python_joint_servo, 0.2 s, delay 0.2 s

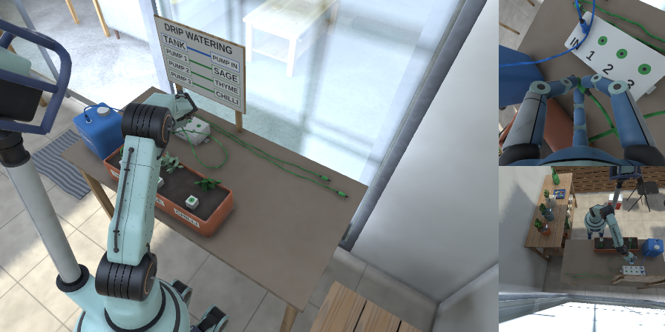R joints -26 32 88 49 30 70, 532 392 909, 23 60 -77, 17 -80 -57, 10, tips 0 -15 146, 11 1 144, -13 2 145. Torso joints 192. Base. Camera -136 -432 1855, 53 35 -77, 55 -83 0
arm.servo_j([-0.457, 0.556, 1.533, 0.851, 0.522, 1.228])
arm.gripper.move(0.010)
arm.move_thumb(0.000, -0.015, 0.146)
arm.move_index(0.011, 0.001, 0.144)
arm.move_middle(-0.013, 0.002, 0.145)
torso.move(0.192)
base.move(0.000, 0.000, 0.000)

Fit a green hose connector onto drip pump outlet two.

arm.servo_j([-0.485, 0.579, 1.375, 0.474, 0.671, 1.193])
arm.gripper.move(0.000)
arm.move_thumb(0.000, -0.013, 0.144)
arm.move_index(-0.005, -0.002, 0.135)
arm.move_middle(0.005, -0.002, 0.135)
